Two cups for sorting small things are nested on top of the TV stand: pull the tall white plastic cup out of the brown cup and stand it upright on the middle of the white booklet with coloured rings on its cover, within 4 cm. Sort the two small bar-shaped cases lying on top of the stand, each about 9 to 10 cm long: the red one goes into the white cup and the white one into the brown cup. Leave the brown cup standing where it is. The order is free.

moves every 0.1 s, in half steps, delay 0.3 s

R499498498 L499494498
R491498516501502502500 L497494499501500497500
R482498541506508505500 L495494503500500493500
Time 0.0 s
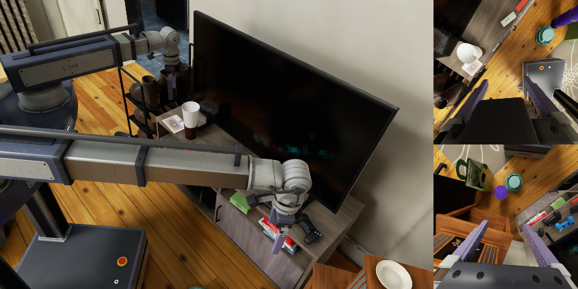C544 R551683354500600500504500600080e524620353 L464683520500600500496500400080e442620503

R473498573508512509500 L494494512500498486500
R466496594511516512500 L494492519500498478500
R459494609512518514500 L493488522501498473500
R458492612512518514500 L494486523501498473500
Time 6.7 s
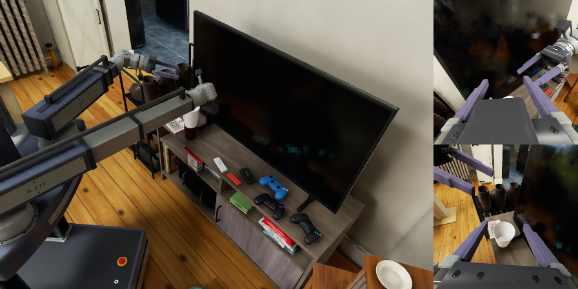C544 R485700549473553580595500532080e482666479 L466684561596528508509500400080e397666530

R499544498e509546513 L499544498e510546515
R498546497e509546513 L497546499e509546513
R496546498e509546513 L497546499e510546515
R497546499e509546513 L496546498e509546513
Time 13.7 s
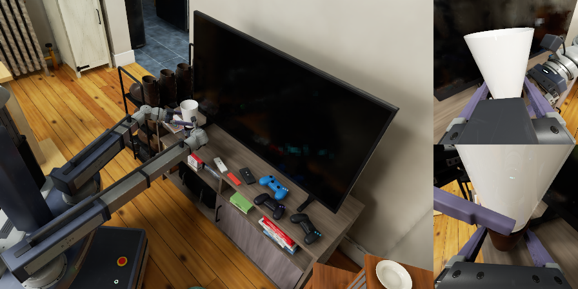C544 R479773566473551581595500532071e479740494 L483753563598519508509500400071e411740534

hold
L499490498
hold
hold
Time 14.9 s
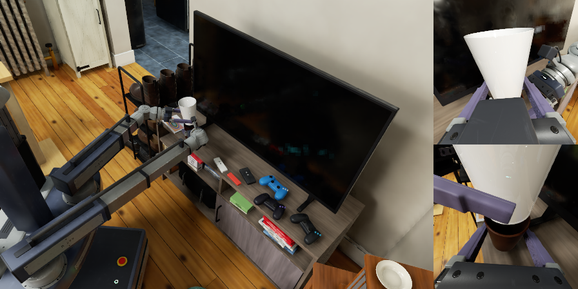C544 R479773566473551582595500532071e479740494 L482749563599513509509500400071e409740534

R501492497 L451494546501496502500
R505492479 L451498546
R512492458 L453504545499498506500
R520492430498498501500 L456516542498498511500
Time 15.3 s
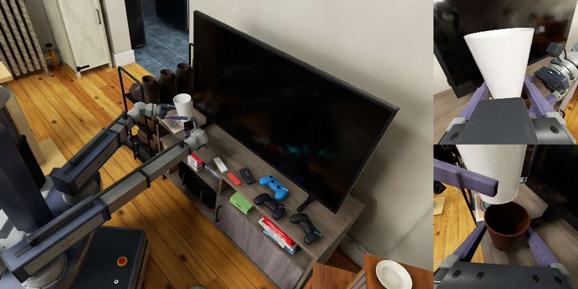C544 R479773566473551581595500532080e479740494 L474749571599513509510500400071e404740539

R525492410498498504500 L461526539499498516500
R524490398497496507500 L468524532499498516500
R522492395497494509500 L473518528499498513500
R519492394496492512500 L481508518
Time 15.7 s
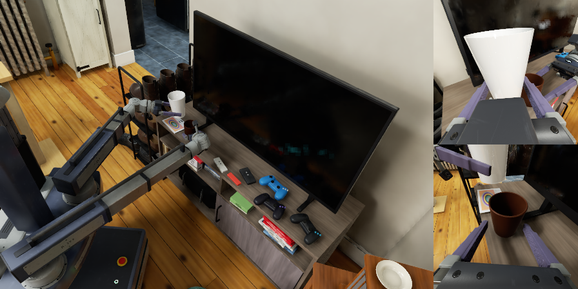C544 R481773558472552581595500532080e481740487 L466751580598516511511500401071e397740547

R517492395495492513500 L485502513499500503500
R516494394495492513500
R519494397494494512500 L497496502
R520496396494494512500
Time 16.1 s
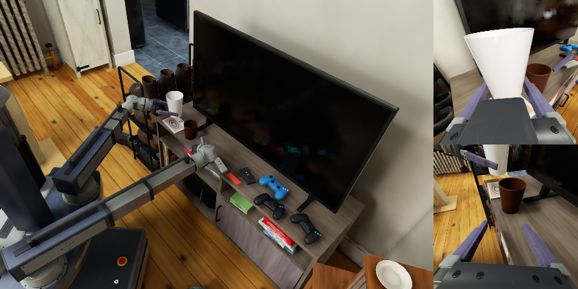C544 R487773534465551578593509536080e488740469 L460756586596525512512500401071e394740552

R520498396491492511500 L499494498
R522502395489492512500
R524504398488492511500
R524506401487492509500
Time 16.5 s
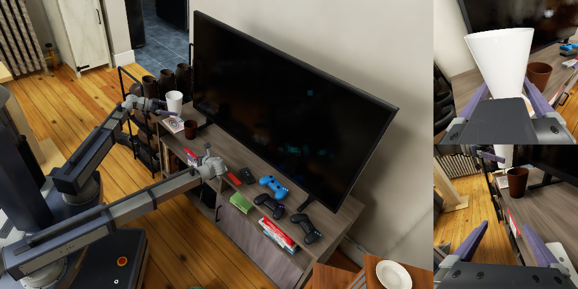C544 R491773512457551574590518539080e495740452 L460757587596526512512500401071e393740554

R523506411489492508500
R516504433490494507500
R511502456493496505500
R504498478
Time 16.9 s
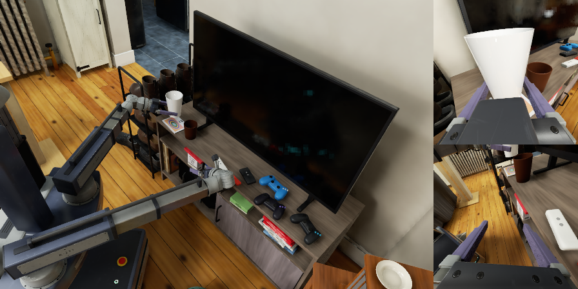C544 R496774491449554567586528542080e503740438 L460757587596526512512500401071e393740554

hold
hold
R500496500
hold
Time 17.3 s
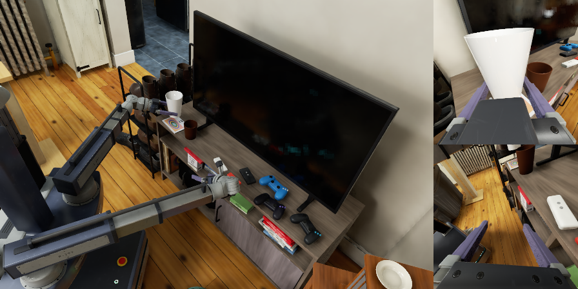C544 R498775483446555564584533543080e508740431 L460757587596525512512500401071e393740554

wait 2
R497504499e507508510 L499502498e507508507
R497520499e507524510 L499520498e507524507
R499538498e507540510 L499538498e507540507
R499550498e508546511 L499548498e508546509
R499554498e506548513 L497552499e508548509
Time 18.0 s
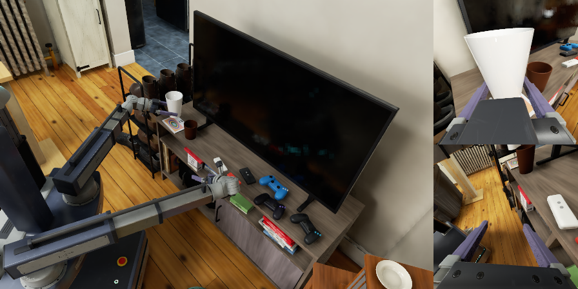C544 R498776484446555564584533543080e508741431 L460758586596525512512500401071e393741554

R499550498e506546513 L497548499e508546509
R499540498e508546509 L499538498e506546508
R499526498e510534508 L499522498e506534508
hold
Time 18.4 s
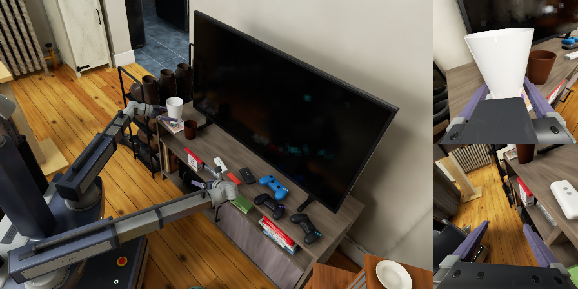C544 R498787484447556563585532542080e508750431 L460769586596527512512500401071e393750554

R500496500500500500500
hold
hold
hold
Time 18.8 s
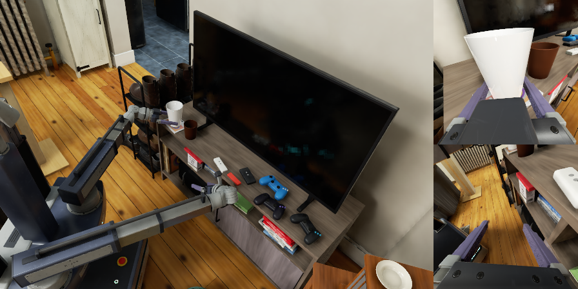C544 R498792483446555564584533543080e508757431 L460773586596525512512500401071e393757554

L500494500500500500510
hold
hold
R499494498
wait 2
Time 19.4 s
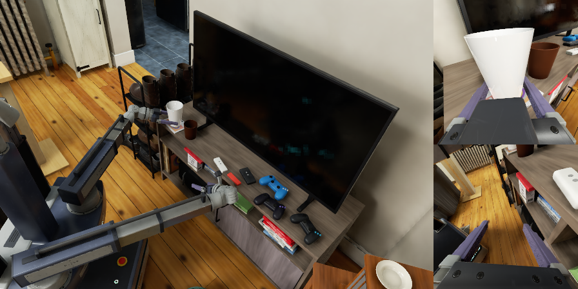C544 R498792484446555564584533543080e508757431 L460773587596525512512500401071e393757554

L491494497
L475494495
L456492489
L434490478500502500500
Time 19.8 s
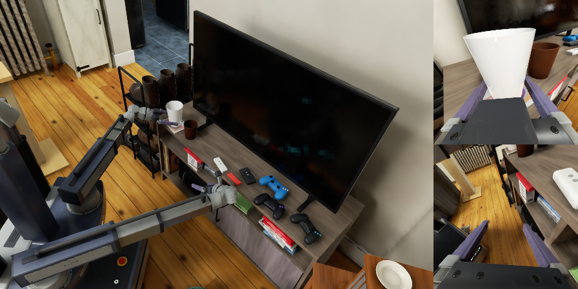C544 R498792484446555564584533543080e508757431 L460773587596525512512500401080e393757554

L422490462499506498500
L427488444496512498500
L443492428494516499500
L461498423494520502500
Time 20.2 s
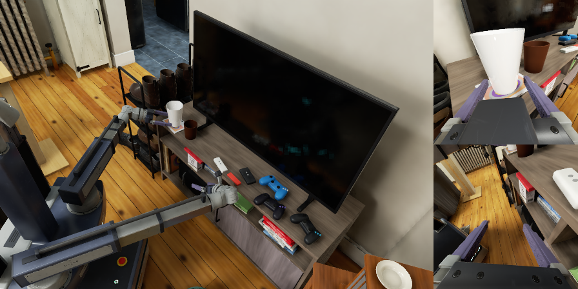C544 R498792484446555564584533543080e508757431 L449773583596525511511500401080e386757552

L478502430493520505500
L487502450493514505500
L494500470495508503500
hold
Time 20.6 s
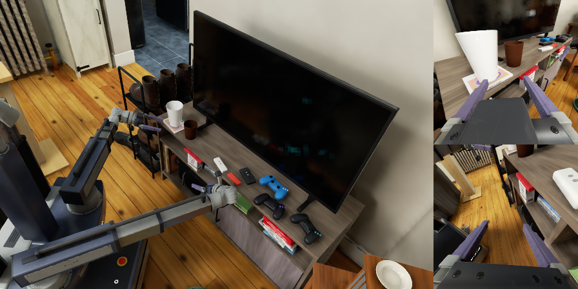C544 R498792483446555564584533543080e508757431 L439773569597525499500496400080e376757545

L498496497
hold
hold
hold
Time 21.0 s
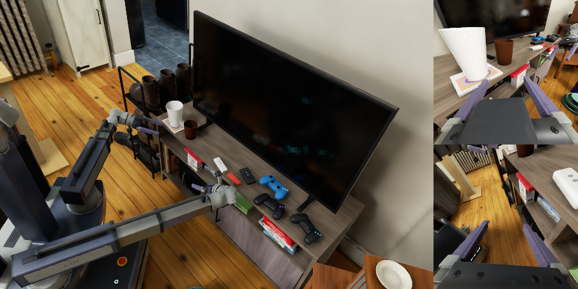C544 R498792484446555564584533543080e508757431 L438774564596526493495493400080e375757542

hold
R499492498 L499492498
R499480498e506484508 L499480498e507484510
R499464498e506468508 L499464498e507468510
R499448498e507458507 L499448498e505458511
R499438498e509454506 L499438498e505454511
R499436498e511452505 L499434498e504452512
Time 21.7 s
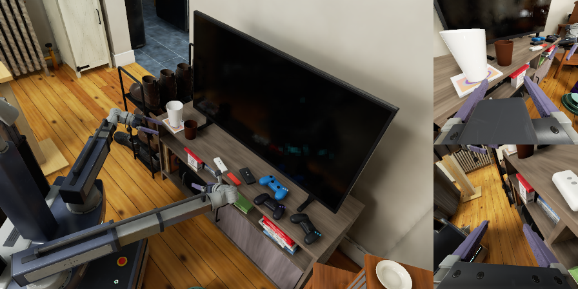C544 R498791483446555564584533543080e508756431 L438773564596526493495493400080e375756542

R499440498e510454508 L497440499e505454511
R498444501e508454509 L497444499e505454511
R498452501e506454513 L500452500e508454511
R499468498e506466513 L499468498e508466511
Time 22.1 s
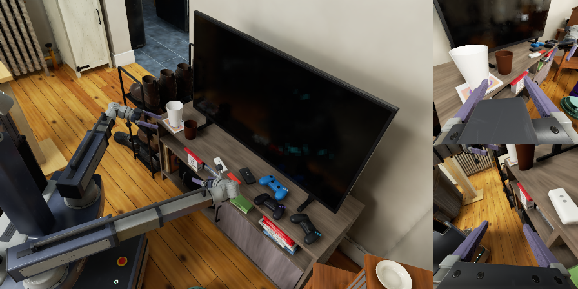C544 R498780483446554564584533543080e508746431 L438762564597525493495493400080e375746542

hold
hold
hold
hold
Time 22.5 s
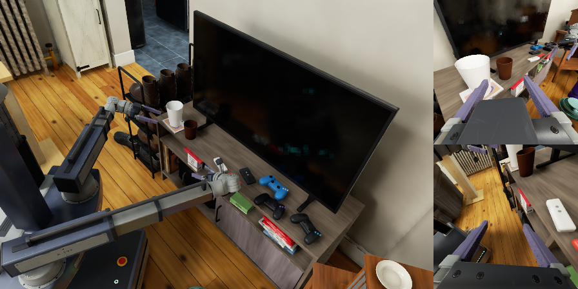C544 R498772483446555564584533543080e508737431 L438754564596526493495493400080e375737542

hold
L519498485503506501470
L540500467504510502500
L563504447503516505500
L576506435503520505500
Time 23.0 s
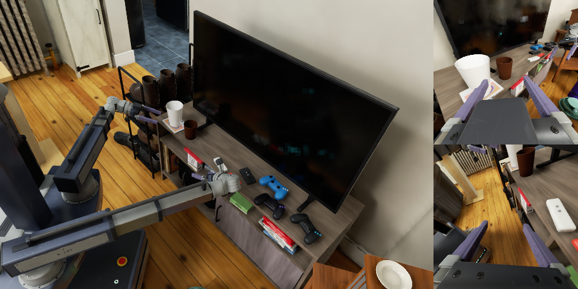C544 R498772483446555564584533543080e508737431 L438754564596526493495493400080e375737542

L584506432505522504500
L584506432505522504500
L586508431506522505500
L586508431506522505500
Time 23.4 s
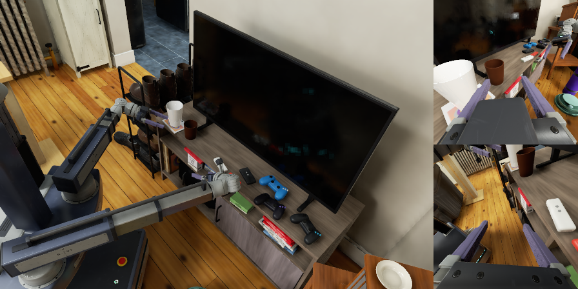C544 R498772483446555564584533543080e508737431 L450756554594529484484495401067e385737539

L585508433505522504500
L584506435503522505500
L586508435503522505500
L588508437506522505500
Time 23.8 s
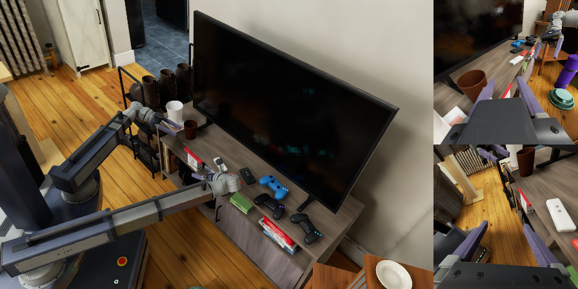C544 R498772483446555564584533543080e508737431 L468758540589533470469498405050e402737534

L586508438505522504500
L588506437505522504500
L586506438503522505500
L589508438505522507500
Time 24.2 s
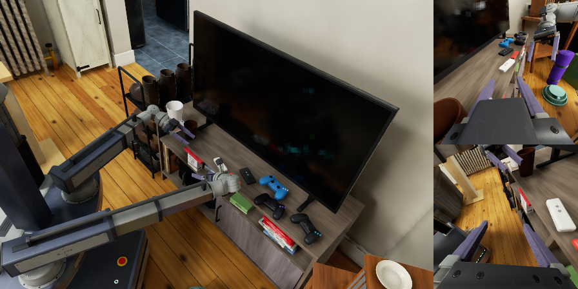C544 R498772483446555564584533543080e508737431 L486761527582538458455500411050e421737531

L587508440506522505500
L586506438505522504500
L585506436505520504500
L585506433505520507500
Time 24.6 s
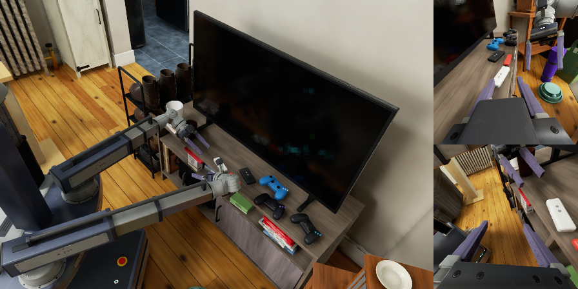C544 R498772483446555564584533543080e508737431 L505764514573542446441500419050e441737528

L579506435505520507500
L570504439505520504500
L553500451504516502500
L537498465502512503500
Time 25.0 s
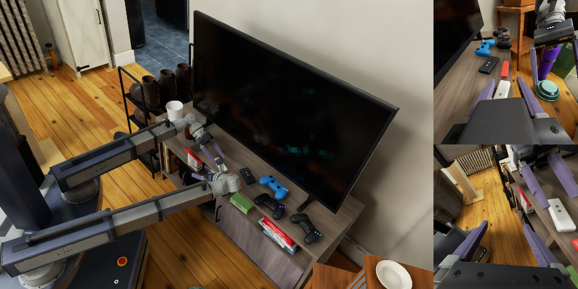C544 R498772483446555564584533543080e508737431 L523767501563547438429501429050e463737523

L516496481
L504492492
hold
hold
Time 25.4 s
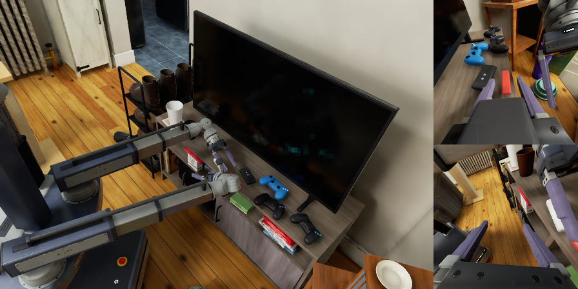C544 R498772483446555564584533543080e508737431 L535769491553550432421500438050e479737518

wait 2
L498502501505500504500
L498514501510500508500
L499526498515500511500
L501532497519500514500
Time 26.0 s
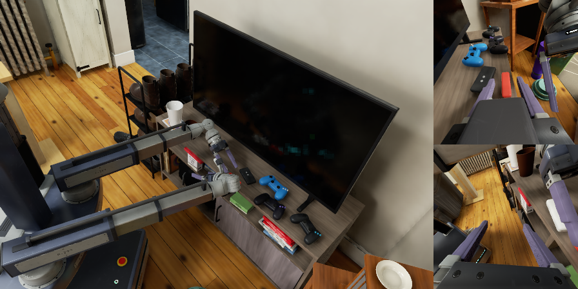C544 R498772483446555564584533543080e508737431 L536769490553550432421500439050e480737518

L499528498518500512500
L498520501514500510500
L497510499509500506500
L499502498505500504500
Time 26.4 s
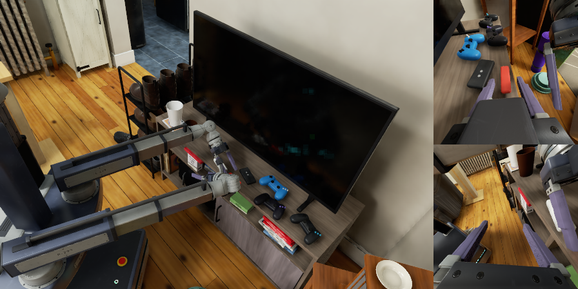C544 R498772483446555564584533543080e508737431 L536776490549560437421500439050e483737515

L499496498
hold
hold
hold
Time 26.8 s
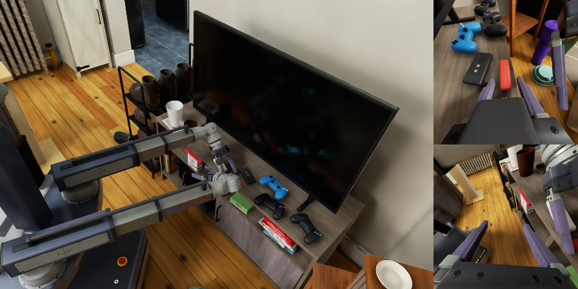C544 R498772483446555564584533543080e508737431 L536780490546566441421500439050e484737513

hold
L499492498500500500460
L499492498500500500460
L499492498500500500460
L499492498500500500460
L499492498500500500465
hold
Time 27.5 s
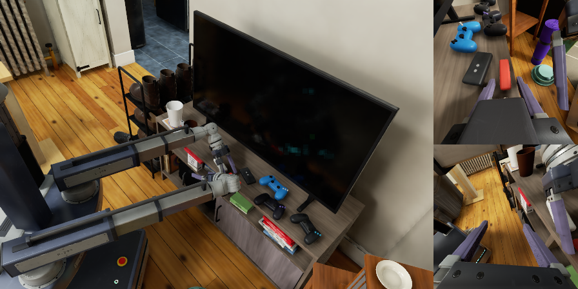C544 R498772483446555564584533543080e508737431 L536780490545567441421500439044e484737513

hold
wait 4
R508492504503500498478 L500482500497500495500
R518490509507500495500 L498470501492500491500
R534486518513500491500 L500454510484498484500
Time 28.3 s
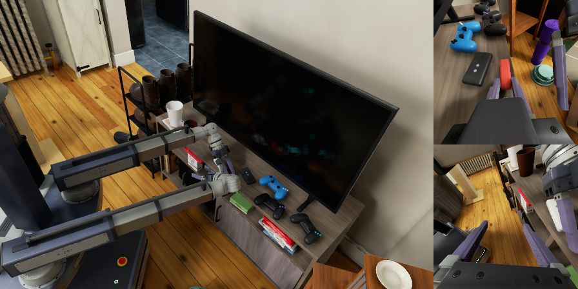C544 R498772483446555564584533543080e508737431 L536780490545567441421500439025e484737513

R546482524518500487500 L503444522480492482500
R558482531519500485500 L507448551485484481500
R566482535520502484500 L508458578492476481500
R568486535516502481500 L506472596501472484500
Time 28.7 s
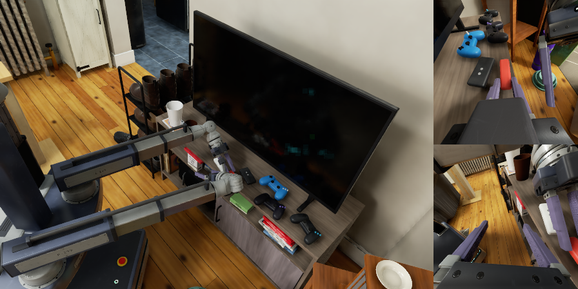C544 R503771486449553567586526545077e511737432 L536775492551559437422501438025e482737515

R566492532512502482500 L505482601506470488500
R561496528509500484500 L504486597507470493500
R550496523505500487500 L502488584507474493500
R536496517503502491500 L500488563507480495500
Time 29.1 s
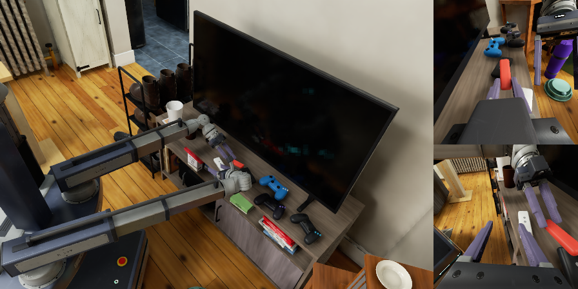C544 R517769493455550574588510547058e520737434 L537769508567550445433507426025e475737525

R521496510503502493500 L500488542505488497500
R508494504 L499488520502494499500
hold
hold
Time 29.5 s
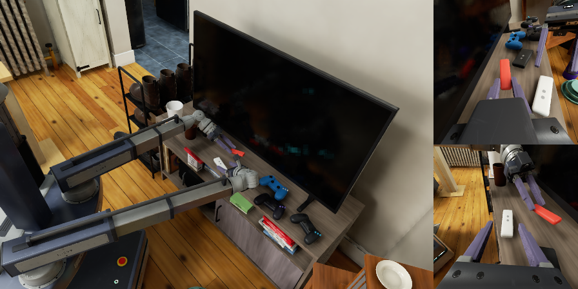C544 R526770498460551576589501546058e528737438 L538768524577549459447513416025e470737532

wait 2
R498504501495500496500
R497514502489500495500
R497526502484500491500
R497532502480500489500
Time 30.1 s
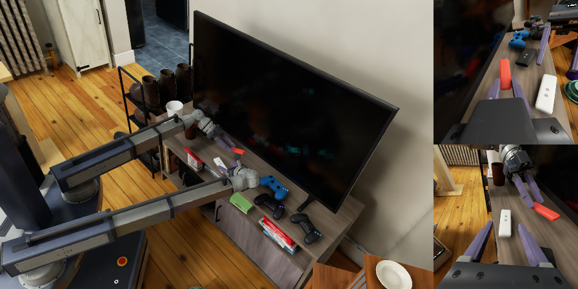C544 R527770498460551576589500546058e528737439 L538768526578548460448513415025e469737533

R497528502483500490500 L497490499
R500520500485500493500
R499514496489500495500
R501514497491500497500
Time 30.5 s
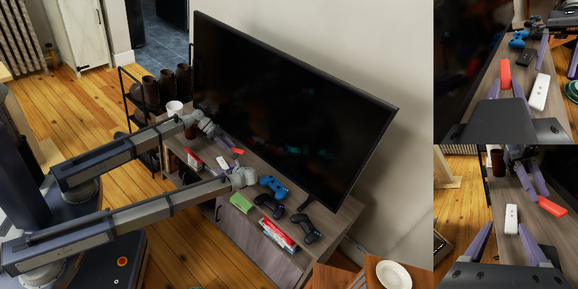C544 R527776499463561570589500546058e526737442 L538768526578548460448513415025e469737533

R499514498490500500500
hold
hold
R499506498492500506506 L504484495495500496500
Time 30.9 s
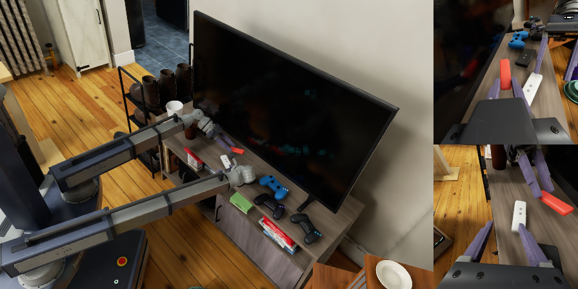C544 R526777499467565568589497546058e525737444 L538767525578548460448513415025e469737533

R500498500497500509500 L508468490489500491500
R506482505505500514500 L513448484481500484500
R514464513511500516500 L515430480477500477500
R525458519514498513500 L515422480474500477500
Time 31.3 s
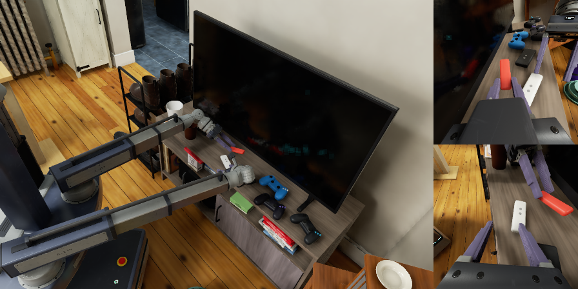C544 R527777499467564569589496546058e524737443 L538767525578547459448513415025e469737533

R535464522511498509500 L512426482475500478500
R531472520509498506500 L508440487481500484500
R519480514 L505456489489500488500
R507486507503500501500 L501472494
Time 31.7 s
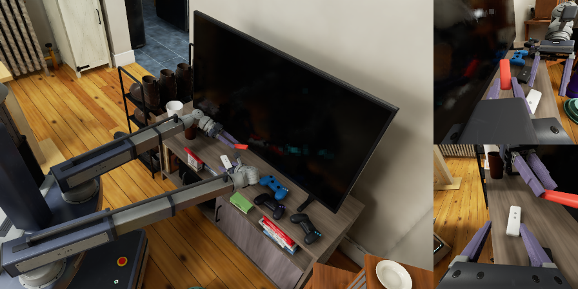C544 R530773502462556573589500547065e530737443 L541757522583530454450506414025e469737533

L501484497498500497500
hold
hold
hold
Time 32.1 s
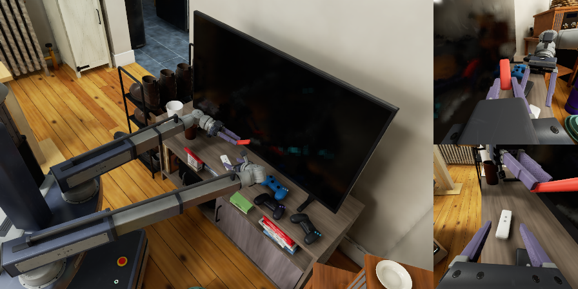C544 R535770505460552575588500547065e536737446 L543749520585518451450502413025e469737533

L497490499500500500500
R499494498
R499502498496500498500
R499512498489500495500
R499524498484500491500
R499528498483500490500
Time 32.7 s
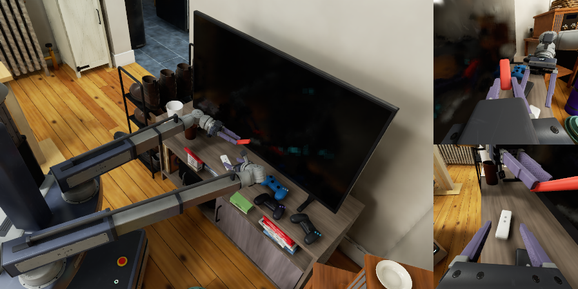C544 R535771505460552575588500547065e536737446 L543749520585518451450502413025e469737533

R499524498483500490500
R499518498487500492500
R499510498491500494500
R497502499493500497500 L499490498
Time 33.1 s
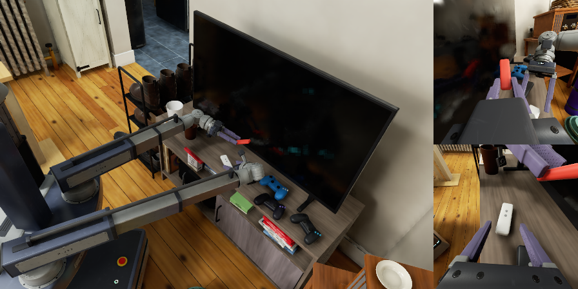C544 R535777505463562569588500547065e535737448 L543749520585518451450502413025e469737533

hold
hold
R500492500
hold
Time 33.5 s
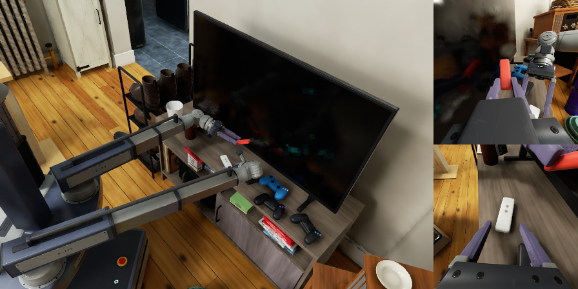C544 R535780505465567565588500547065e533737451 L543749520585518451450502413025e469737533

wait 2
R499492498500500500460
R499492498500500500460
R499492498500500500460
hold
R499490498502500499460
